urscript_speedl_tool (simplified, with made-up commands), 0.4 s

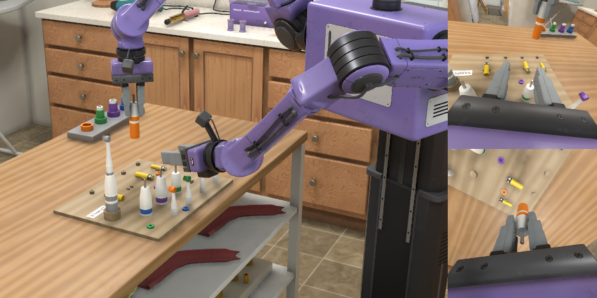R -215 565 1658, 0 100 -1, -98 0 -22, 22. L -108 620 1508, -71 25 66, 69 1 73, 42. Base. Camera 742, 0 37 93, 100 0 0

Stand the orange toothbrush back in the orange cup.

right: speedl(in_tool([-0.237, 0.053, 0.038, 0.00, 0.00, -1.22]), a=5)
right: rq_move(219)
left: speedl(in_tool([0.000, 0.000, 0.000, 0.00, 0.00, 0.00]), a=5)
left: rq_move(142)
set_base([0.000, 0.000, 0.000])
